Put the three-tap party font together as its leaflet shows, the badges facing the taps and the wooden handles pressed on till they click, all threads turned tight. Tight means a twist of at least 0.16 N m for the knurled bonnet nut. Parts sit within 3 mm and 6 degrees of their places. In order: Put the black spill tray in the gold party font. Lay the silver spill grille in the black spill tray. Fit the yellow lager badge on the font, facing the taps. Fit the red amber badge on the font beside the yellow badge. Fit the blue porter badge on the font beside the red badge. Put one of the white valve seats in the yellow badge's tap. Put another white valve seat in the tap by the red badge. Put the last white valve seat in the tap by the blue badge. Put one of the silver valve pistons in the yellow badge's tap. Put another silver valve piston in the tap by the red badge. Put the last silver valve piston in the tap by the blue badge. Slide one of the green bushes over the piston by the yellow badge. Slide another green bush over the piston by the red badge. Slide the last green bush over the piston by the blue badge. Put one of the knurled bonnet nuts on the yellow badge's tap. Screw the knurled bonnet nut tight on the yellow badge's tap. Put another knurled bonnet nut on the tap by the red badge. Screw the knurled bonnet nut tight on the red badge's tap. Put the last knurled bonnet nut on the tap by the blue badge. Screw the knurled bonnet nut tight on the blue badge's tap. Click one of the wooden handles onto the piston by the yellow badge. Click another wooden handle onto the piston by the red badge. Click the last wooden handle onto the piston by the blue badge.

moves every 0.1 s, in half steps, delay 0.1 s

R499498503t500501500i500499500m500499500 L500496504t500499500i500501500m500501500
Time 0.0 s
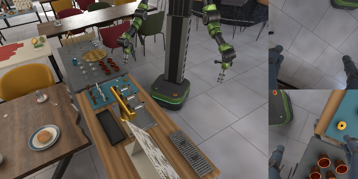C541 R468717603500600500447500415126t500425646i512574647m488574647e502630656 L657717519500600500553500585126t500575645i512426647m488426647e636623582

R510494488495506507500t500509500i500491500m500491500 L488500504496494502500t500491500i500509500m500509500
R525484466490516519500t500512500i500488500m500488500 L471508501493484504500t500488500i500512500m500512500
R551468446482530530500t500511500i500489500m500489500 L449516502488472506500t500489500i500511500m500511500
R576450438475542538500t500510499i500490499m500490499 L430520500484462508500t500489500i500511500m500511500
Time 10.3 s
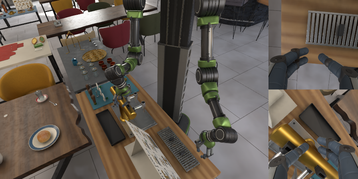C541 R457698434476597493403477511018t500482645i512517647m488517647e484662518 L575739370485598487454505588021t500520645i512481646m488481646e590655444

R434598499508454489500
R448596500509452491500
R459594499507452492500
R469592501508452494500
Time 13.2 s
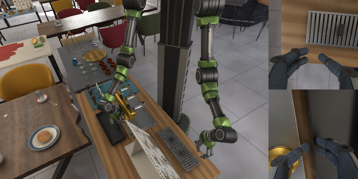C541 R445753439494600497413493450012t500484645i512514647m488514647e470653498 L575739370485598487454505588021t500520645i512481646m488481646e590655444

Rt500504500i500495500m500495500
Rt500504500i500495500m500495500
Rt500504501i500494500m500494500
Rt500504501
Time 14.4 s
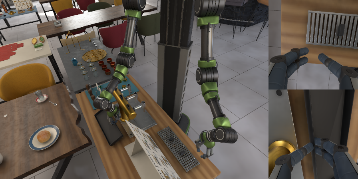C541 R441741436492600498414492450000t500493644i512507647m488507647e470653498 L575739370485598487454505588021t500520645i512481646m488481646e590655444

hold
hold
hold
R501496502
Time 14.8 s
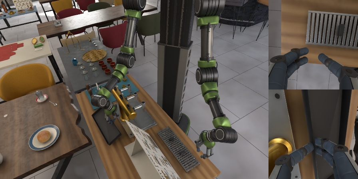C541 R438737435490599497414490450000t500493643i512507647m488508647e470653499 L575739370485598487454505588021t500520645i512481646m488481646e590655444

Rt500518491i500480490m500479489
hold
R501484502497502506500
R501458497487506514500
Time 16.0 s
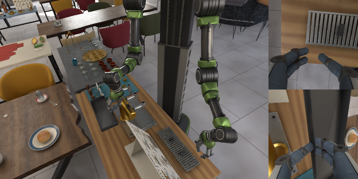C541 R445701432457586472419450469000t500493644i512507647m488507647e485662520 L575739370485598487454505588021t500520645i512481646m488481646e590655444

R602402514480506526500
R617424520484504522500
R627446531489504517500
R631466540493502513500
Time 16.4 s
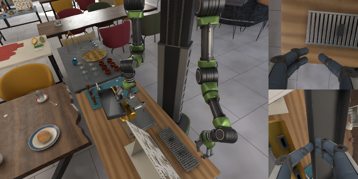C541 R462685433444575465426436479000t500493644i512507647m488507647e490664528 L575739370485598487454505588021t500520645i512481646m488481646e590655444

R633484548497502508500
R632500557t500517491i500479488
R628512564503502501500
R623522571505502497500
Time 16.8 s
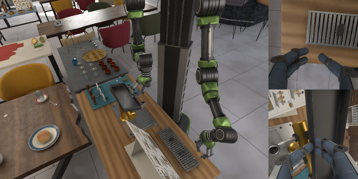C541 R485683441440572464429432481000t500493644i512507647m488507647e492664536 L575739370485598487454505588021t500520645i512481646m488481646e590655444

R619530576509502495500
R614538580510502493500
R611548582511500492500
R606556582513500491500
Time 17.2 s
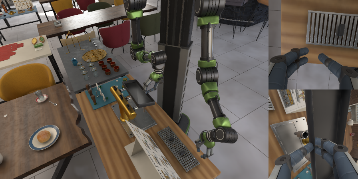C541 R505688454442575468427434479000t500493644i512507647m488507647e490664541 L575739370485598487454505588021t500520645i512481646m488481646e590655444

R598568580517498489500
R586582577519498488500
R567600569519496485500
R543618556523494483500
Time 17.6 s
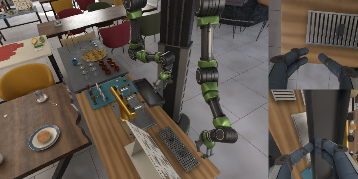C541 R521700466446580474424441473000t500493644i512507647m488507647e488664543 L575739370485598487454505588021t500520645i512481646m488481646e590655443

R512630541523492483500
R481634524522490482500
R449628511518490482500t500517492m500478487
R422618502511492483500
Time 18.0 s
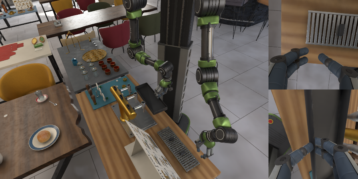C541 R523721473455588482421452463000t500493644i512507647m488507647e485663547 L575739370485598487454505588021t500520645i512481646m488481646e590655443

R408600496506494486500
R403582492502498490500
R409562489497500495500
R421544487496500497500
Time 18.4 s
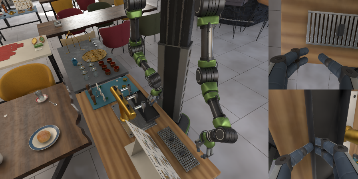C541 R508738471463592485418460459000t500493644i512507647m488507647e486663552 L575739370485598487454505588021t500520645i512481646m488481646e590655443

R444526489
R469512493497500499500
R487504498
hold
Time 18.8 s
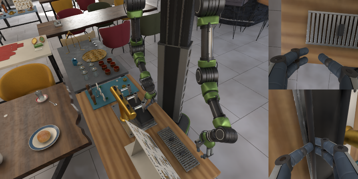C541 R500743470465592484417461459000t500493644i512507647m488507647e489663554 L575739370485598487454505588021t500520645i512481646m488481646e590655443

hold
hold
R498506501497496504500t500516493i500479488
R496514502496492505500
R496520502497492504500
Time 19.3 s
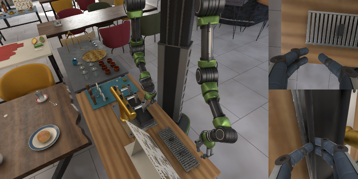C541 R499744469464592482418460459000t500492644i512507647m488507647e489663554 L575739370485598487454505588021t500520645i512481646m488481646e590655443

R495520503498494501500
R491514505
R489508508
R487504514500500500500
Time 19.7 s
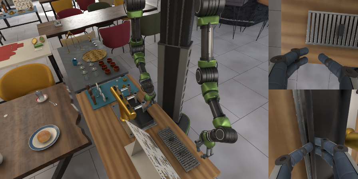C541 R498747469465591480420459457000t500492644i512507647m488506647e489663554 L575739370485598487454505588021t500520645i512481646m488481646e590655443

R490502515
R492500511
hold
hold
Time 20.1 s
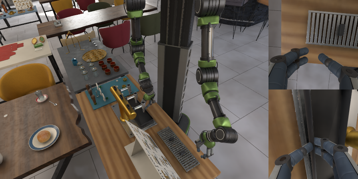C541 R497747471465592480419460457000t500492644i512506647m488506647e489662555 L575739370485598487454505588021t500520645i512481646m488481646e590655443

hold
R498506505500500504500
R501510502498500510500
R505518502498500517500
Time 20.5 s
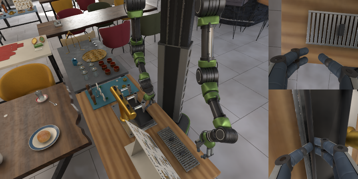C541 R497748471464591480420459457000t500492644i512506646m488506647e489662555 L575739370485598487454505588021t500520645i512481646m488481646e590655443

R506522503498500522500
R505516502498500517500
hold
R501502502
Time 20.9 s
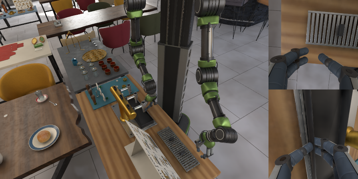C541 R498751471455587479424451457000t500492644i512506646m488506647e488663553 L575739370485598487454505588021t500520645i512481646m488481646e589655443

hold
hold
hold
Rt500508497i500489495m500488494
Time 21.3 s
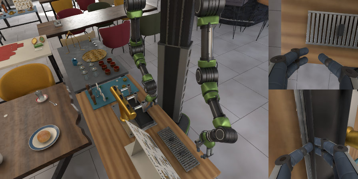C541 R498751471455587479425450457000t500492644i512506646m488506647e488663552 L575739370485598487454505588021t500520645i512481646m488481646e589655443

Rt500499500i500499500m500499500
Rt500499500i500501500m500502500
Rt500498500i500503500m500502500
Rt500497500i500503499m500503499
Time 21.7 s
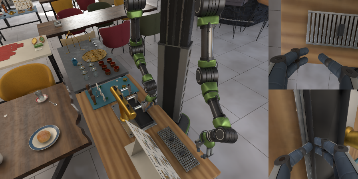C541 R498751471455587479425450457001t500490645i512508647m488508648e488663552 L575739370485598487454505588021t500520645i512481646m488481646e590655443

Rt500492500i500509499m500510499
R499500503t500488500i500510499m500510499
Rt500492501i500508500m500508500
Rt500496501
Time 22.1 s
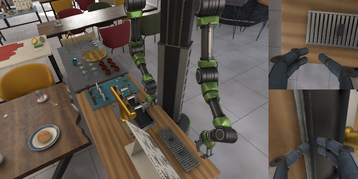C541 R498751471455587479425450457018t500481645i512517646m488517646e488663552 L575739370485598487454505588021t500520645i512481646m488481646e590655443

hold
R499486503t500501500 L491488505
R499464503 L476468510
R500440509497496499500 L451460519
R498422522496488500500 L426464527
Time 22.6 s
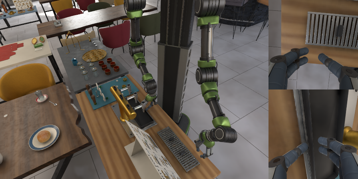C541 R498749471455587479425450457022t500479645i512519646m488519647e487663553 L574737370486598487454505588021t500520645i512481646m488481646e589656445

R499406516490466503500 L408484535
R503386492481438508500 L400504537
R510376463474416511500 L412524535
R518376443472402515500 L436536524
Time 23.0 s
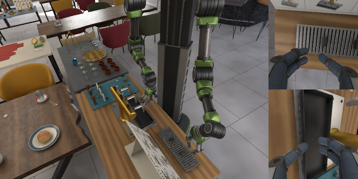C541 R498734472458585467433447448022t500480645i512519646m488519647e484661562 L560734375486598487454505588021t500520645i512481646m488481646e585658450

R525384435474396518500 L463536515
R531392434476394524500
R534402439479396529500
R535408450481396533500
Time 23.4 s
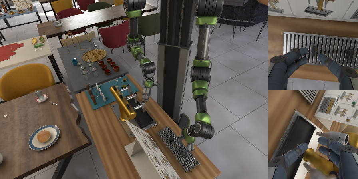C541 R501716462477576439469435431022t500480645i512519646m488519647e483659567 L552739378486598487454505588021t500520645i512481646m488481646e583658451

R533416460485398535500
R532422470488398538500
R526432480493400542500
R519440490497400547500
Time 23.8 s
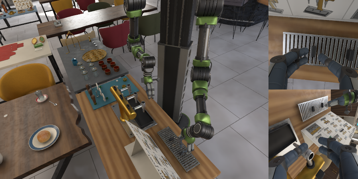C541 R508699452510566426531427439022t500480645i512519646m488519647e484660565 L551739378485598487454505588021t500520645i512481646m488481646e583658451

R509448500501402549500
R499454507507404553500
R488458515511406555500
R476462519515408560500
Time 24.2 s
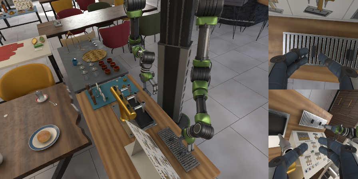C541 R511691451529571436572439466022t500480645i512519646m488519647e485661562 L551739378485598487454505588021t500520645i512481646m488481646e583658451

R461464525519412562500
R447466528524414564500
R434462530530418566500
R423458534535420567500
